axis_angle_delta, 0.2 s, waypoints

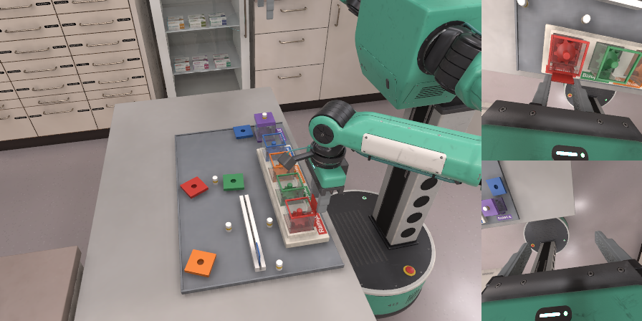R 416 -267 317, 0 0 -100, 0 -100 0, 110. L 452 381 109, 3 0 -100, -3 -100 0, 35. Base. Camera 709 896 716, -12 -74 -66, -98 19 -3

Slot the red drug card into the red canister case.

right position: 0.0 0.0 0.0
left position: 0.2 0.0 -1.2; gripper: 3.0
base: 0.0 0.0 0.0
